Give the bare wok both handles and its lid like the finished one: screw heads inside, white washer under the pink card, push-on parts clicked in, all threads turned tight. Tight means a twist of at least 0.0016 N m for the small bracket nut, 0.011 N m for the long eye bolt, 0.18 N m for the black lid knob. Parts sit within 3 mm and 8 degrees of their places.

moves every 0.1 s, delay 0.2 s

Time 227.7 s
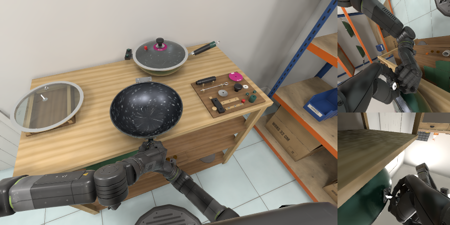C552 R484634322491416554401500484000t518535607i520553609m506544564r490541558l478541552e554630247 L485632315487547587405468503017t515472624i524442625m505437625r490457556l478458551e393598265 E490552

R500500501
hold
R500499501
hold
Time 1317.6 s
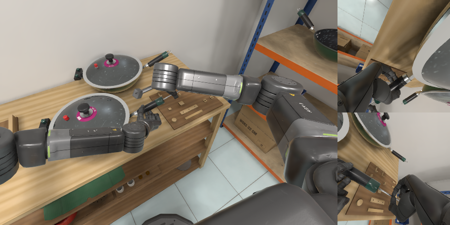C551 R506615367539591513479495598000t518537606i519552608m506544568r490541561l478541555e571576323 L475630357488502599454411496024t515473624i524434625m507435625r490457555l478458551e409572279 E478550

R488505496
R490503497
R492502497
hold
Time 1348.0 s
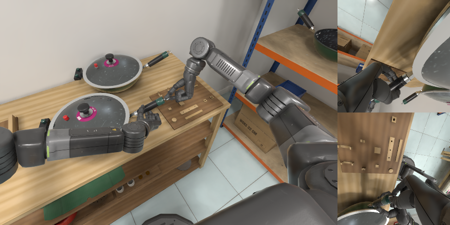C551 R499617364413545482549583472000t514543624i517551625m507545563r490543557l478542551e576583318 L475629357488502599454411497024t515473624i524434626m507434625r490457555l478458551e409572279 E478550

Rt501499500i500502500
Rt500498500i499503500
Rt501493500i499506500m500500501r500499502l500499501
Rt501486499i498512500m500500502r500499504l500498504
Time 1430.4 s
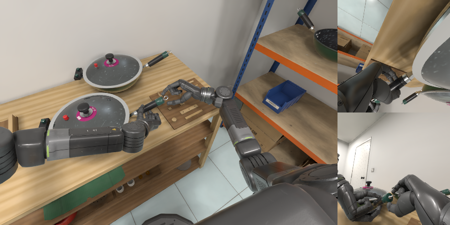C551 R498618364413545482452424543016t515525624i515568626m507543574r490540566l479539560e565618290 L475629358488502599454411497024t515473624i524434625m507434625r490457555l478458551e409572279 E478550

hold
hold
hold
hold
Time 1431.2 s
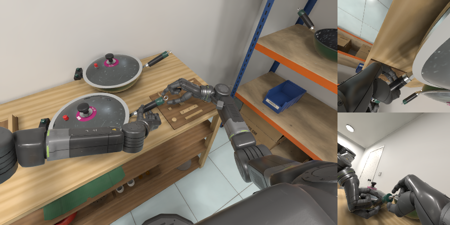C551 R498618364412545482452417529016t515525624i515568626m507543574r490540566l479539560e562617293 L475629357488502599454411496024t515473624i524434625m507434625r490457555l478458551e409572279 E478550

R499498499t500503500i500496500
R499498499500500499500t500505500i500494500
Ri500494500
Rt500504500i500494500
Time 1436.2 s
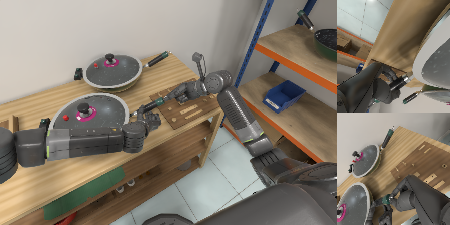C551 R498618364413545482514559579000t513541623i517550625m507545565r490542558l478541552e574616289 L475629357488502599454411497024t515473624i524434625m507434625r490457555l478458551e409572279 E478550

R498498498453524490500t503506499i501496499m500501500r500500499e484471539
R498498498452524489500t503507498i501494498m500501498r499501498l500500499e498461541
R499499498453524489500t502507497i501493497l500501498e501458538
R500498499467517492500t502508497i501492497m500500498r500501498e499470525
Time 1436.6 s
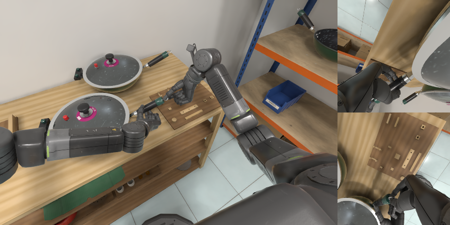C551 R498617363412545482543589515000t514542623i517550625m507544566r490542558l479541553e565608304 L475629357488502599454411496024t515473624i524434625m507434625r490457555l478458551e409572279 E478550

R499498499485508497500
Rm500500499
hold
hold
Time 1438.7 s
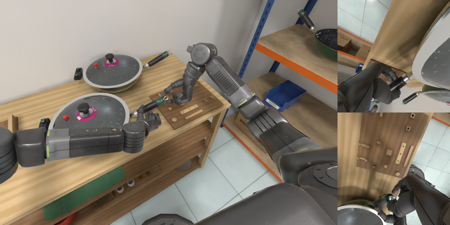C551 R498617363413545482544589510016t515525624i516568625m507544571r490541563l478539557e572597311 L475629357488502599454411497024t515473624i524434625m507434625r490457555l478458551e410572279 E478550

R500499499547476510500
R499499499547476511500r500499501
R500499499546477511500
R500499499541480510500
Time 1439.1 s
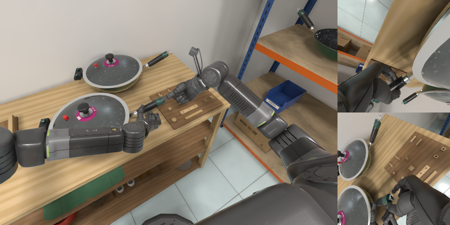C551 R498617363413546481516562576017t515525624i515569626m507544574r490541565l478539560e586602299 L475629357488502599454411496024t515473624i524434625m507434625r490457555l478458551e409572279 E478550

R500499500534483508500
R499499500531484507500
R500499500530485507500
R500499500529486507500e485519488
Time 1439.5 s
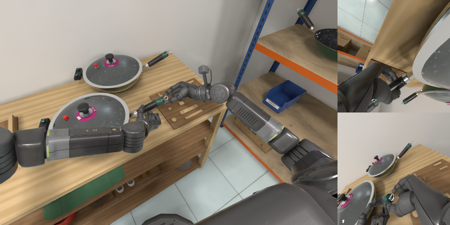C551 R497617364413545481485512598017t515525624i515569626m507544574r490540566l478539560e593605289 L475629357488502599454411496024t515473624i524434625m507434625r490457555l478458551e409572279 E478550

R500499500529486506500e468530486
R499499499531485506500e451535487
R499499498534482507500e441530494
R498499498538480508500
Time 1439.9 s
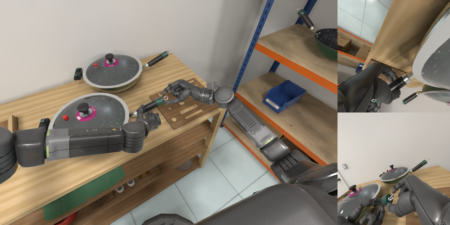C551 R498617364413545482466470589017t515525624i515569626m507544574r490540566l478539560e586612284 L475629357488502599454411497024t515473624i524434625m507434625r490457555l478458551e409572279 E478550

R498499498542478509500
R500499499543478509500
R500498499529486507500
hold
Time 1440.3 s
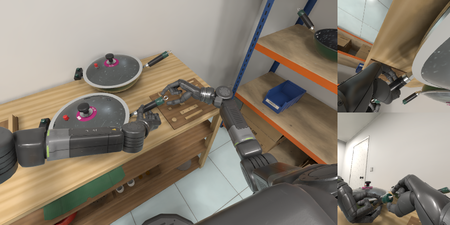C551 R498618364413545482452426547017t515525624i515569626m507544574r490540566l478539560e567619287 L475629358488502599454411497024t515473624i524434625m507434625r490457555l478458551e409572279 E478550

hold
hold
hold
hold
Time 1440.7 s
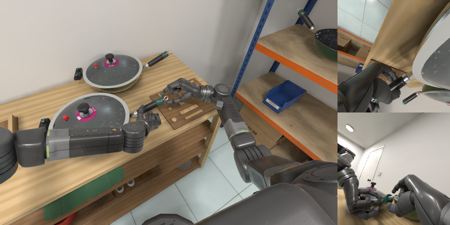C551 R498617364412544482452417529017t515525624i515569626m507544574r490540566l478539560e562617293 L475629357488502599454411497024t515473624i524434625m507434625r490457555l478458551e409572279 E478550

hold
hold
hold
Rt501504500i500496500
R500499498501499499500t501505500i500495500
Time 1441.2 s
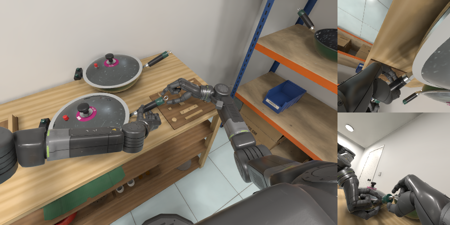C551 R498617364412545482452417529017t515525624i515569626m507544574r490540566l478539560e562617293 L475629357488502599454411497024t515473624i524434625m507434625r490457555l478458551e409572279 E478550

Rt500505500i500494500
Rt500505500i500494500
Rt500504500i501494500
R499498499t500504500i501494500
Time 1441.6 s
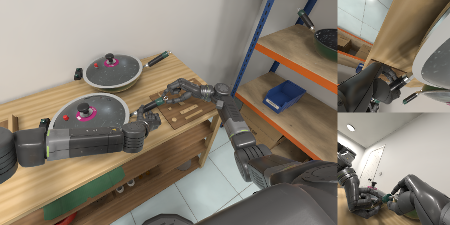C551 R498618364413545482451417528009t515530624i515563626m507544574r490540566l478539560e562617293 L475629357488502599454411497024t515473624i524434625m507434625r490457555l478458551e409572279 E478550

Rt500505500i501494500
Ri500494500
Rt500505500i501494500
Rt500505500i500498499
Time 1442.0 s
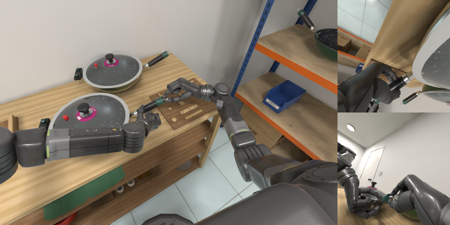C551 R498617364413546482451417528000t515535625i516556626m507544574r490540566l478539560e562616294 L475629357488502599454411497024t515473624i524434625m507434625r490457555l478458551e409572279 E478550

Rt500505500
Rt500502499i500497499
Rt501506498i501493498m500500499r500500499l500500499
R500499498497502499500t502510496i502489496m500500497r500500497l501500497
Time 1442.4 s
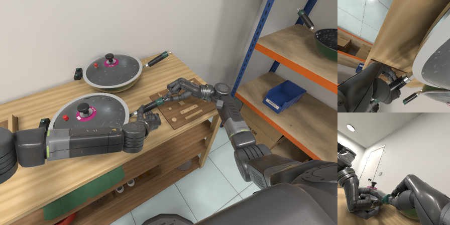C551 R498617364413545482451417528000t515539625i517552626m507544574r490540566l478539560e562616294 L475629357488502599454411497024t515473624i524434625m507434625r490457555l478458551e409572279 E478550

R500500498481510495500
R500500499464519492500t502511496i502490496m500500497r500500497l501501497
R500499498459522491500t502509497i501491496m500500497r500500497l501501497
R500499498461521492500t502510497i501490496m500500497r500500497e535499480
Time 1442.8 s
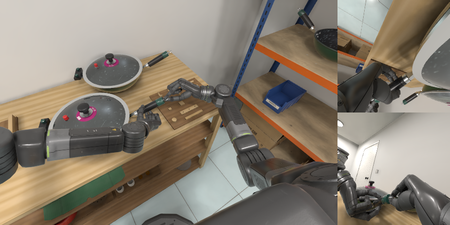C551 R498618364413546481451426546000t514541624i518549625m507544571r490540563l479539557e564618290 L475629357488503599454411497024t515473624i524434625m507434625r490457555l478458551e409572279 E478550

R499499498464520492500t504511497i501489496m500500497r500500497l500500498
R500500498466518492500t507511497m500500497r500500497l500500498
R500499498468517493500t507511497m500500497l500500498e520490501
R500499498466518493500t508511497i502489496m500500497r499501498l500501498e497501500
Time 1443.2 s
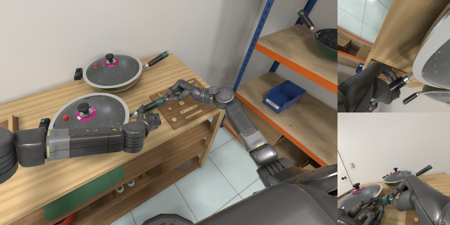C551 R497617364413546482465469589000t509541623i517548625m507544567r491540559l479540554e577618282 L475629357488503599454411497024t515473624i524434625m507434625r490457555l478458551e409572279 E478550

R500500498462520491500e479509502
R500500499463519491500t511503501i499500500m500500502r499502501l500501501
R500500499476513494500i499501500m500500505r500501504l500499504
R501500499t513501502i499503501m500500506r500500505l500499505
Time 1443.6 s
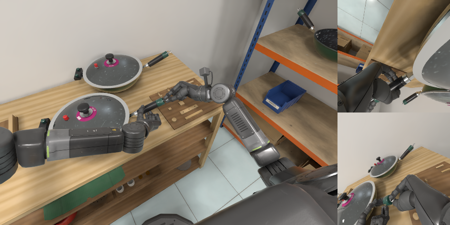C551 R497617364412545482490519598000t503542622i518547624m507544564r490541557l479541552e578618282 L475629357488503599454411497024t515473624i524434625m507434625r490457555l478458551e409572279 E478550

Rt514500502i499505502m500500506r500499505l501499504
hold
Rm499500503r500500503l500500502
hold
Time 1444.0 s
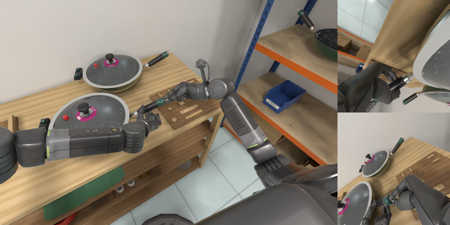C551 R498617364412545482498533594000t501542623i518546624m506544573r490540564l479539558e576618284 L475629357488503599454411497024t515473624i524434625m507434625r490457555l478458551e409572279 E478550

R500500499
hold
R500499499500500500500
hold
R500499498
R500499498
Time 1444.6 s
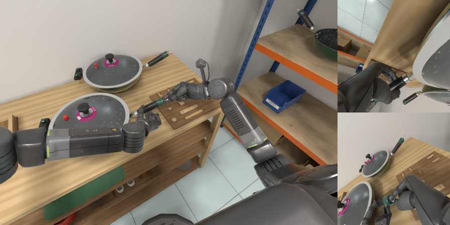C551 R498617364412545483498533594000t501542623i518545624m506544573r490541565l478540559e576617284 L475629357488503599454411497024t515473624i524434625m507434625r490457555l478458551e409572279 E478550

Rt513500502m500500501r500499501l501500501
Rt512497502i498509502
Rt511490502i497516503
Rt511484502i497522502
Rt511485502i497524502
Rt508491500i498522498
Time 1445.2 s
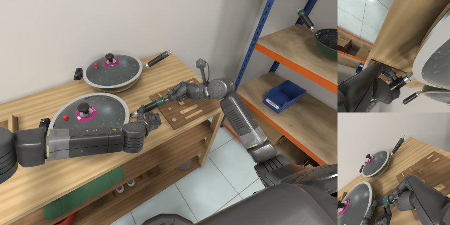C551 R498617364412544483498533594000t504536623i518549625m506544574r490540566l479540560e576617284 L475629357488503599454411497024t515472624i524433625m507433625r490457555l478458551e409572279 E478550

Rt504496500i497521499
Rt502499500i497518499
R499500499502499500500i498508500
R499499499514492503500i500496502
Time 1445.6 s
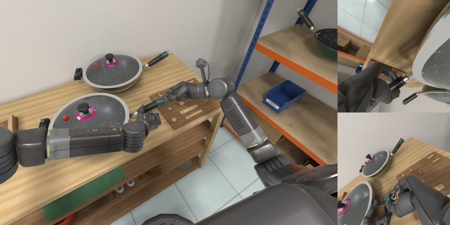C551 R498617364412545483498533594017t515524624i516570624m506544574r490540566l479540560e576617284 L475629358488502599454411496024t515472624i524433625m507433625r490457555l478458551e409572279 E478550

R499500499527485506500i501492502
R500500499535482507500i501492501
R500499499535482508500
R500498500535482508500
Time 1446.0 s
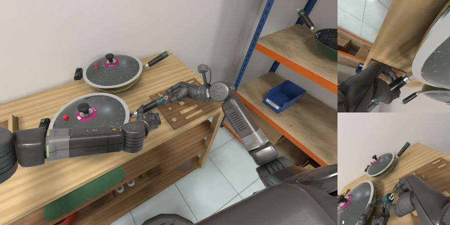C551 R497618364413545481487515598019t515525624i515574625m506543574r490540566l479540560e578618282 L475629357488502599454411496024t515472624i524433625m507434625r490457555l478458551e409572279 E478550

R500498500535482508500
R499498499536482508500
R499498499537481508500
R499498499530485507500
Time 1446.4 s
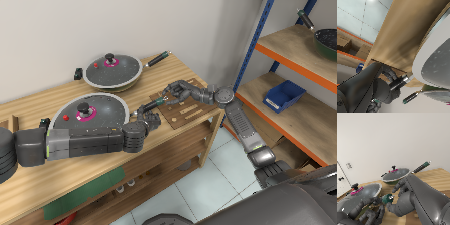C551 R498618364413545481463465586017t515525624i515570625m506543574r490540566l479540560e574620281 L475629357488502599454411496024t515472624i524433625m507434625r490457555l478458551e409572279 E478550

R499498499516493504500
hold
hold
R500499498
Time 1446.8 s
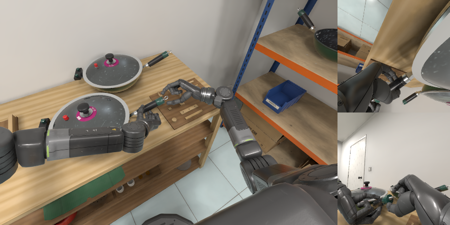C551 R498617364412545482454432557017t515525624i515570625m506543574r490540566l479540560e566620286 L475629357488502599454411497024t515472624i524433625m507434625r490457555l478458551e409572279 E478550

hold
hold
hold
hold
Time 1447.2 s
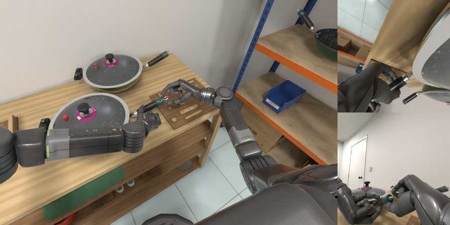C551 R498617364412545482454432556017t515525624i515570625m506543574r490540566l479540560e566620286 L475629357488502599454411496024t515472624i524433625m507434625r490457555l478458551e409572279 E478550

hold
hold
hold
hold
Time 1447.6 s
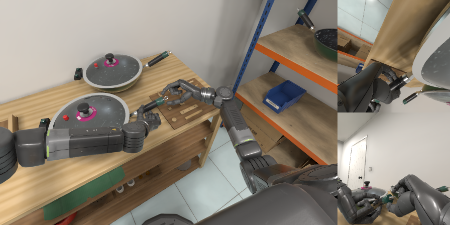C551 R498617364413545482453432556017t515525624i515570625m506543574r490540566l479540560e566620286 L475629357488502599454411496024t515472624i524433625m507434625r490457555l478458551e409572279 E478550

hold
hold
hold
hold
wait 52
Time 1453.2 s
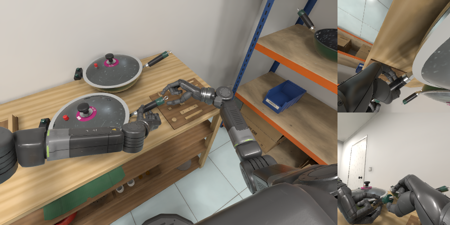C551 R498617364413545482453432556017t515524624i515570625m506543574r490540566l479540560e566620286 L475629357488502599454411496024t515472624i524433625m507434625r490457555l478458551e409572279 E478550

hold
hold
hold
Rt500495500i500504500
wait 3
R498499498
R493501497
R489503496
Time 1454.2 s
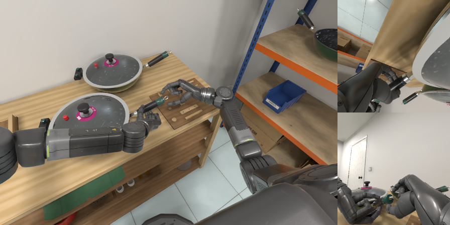C551 R498617364412545482453432556024t515520624i515574625m506544574r490540566l479540560e566620286 L475629357488502599454411496024t515472624i524433625m507434625r490457555l478458551e409572279 E478550

R488504496
R491503496
R495501497
hold
